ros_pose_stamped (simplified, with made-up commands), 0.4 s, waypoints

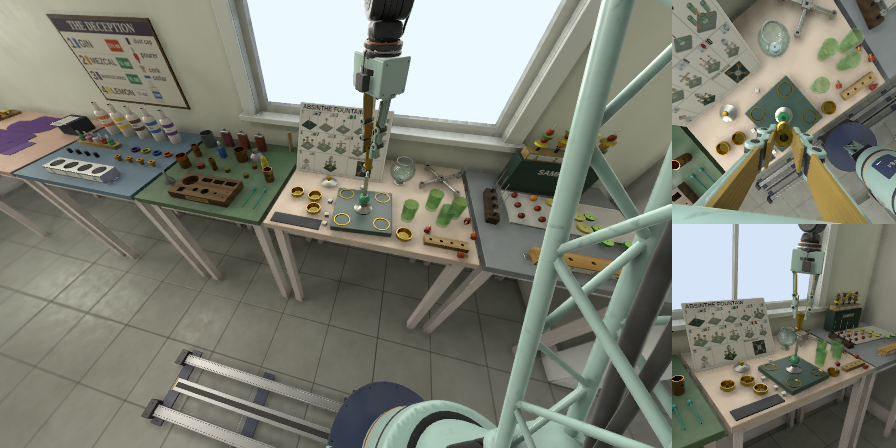R 708 284 293, 0 -1 -100, -70 -71 0, 29. Base. Camera 56 230 659, 64 16 -75, 25 -97 0
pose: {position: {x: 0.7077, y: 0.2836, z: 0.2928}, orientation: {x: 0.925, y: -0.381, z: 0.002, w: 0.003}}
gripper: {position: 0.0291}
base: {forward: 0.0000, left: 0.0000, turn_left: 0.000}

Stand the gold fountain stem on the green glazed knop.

pose: {position: {x: 0.7076, y: 0.2830, z: 0.2209}, orientation: {x: 0.925, y: -0.381, z: 0.001, w: 0.000}}
gripper: {position: 0.0212}
base: {forward: 0.0001, left: -0.0001, turn_left: 0.000}
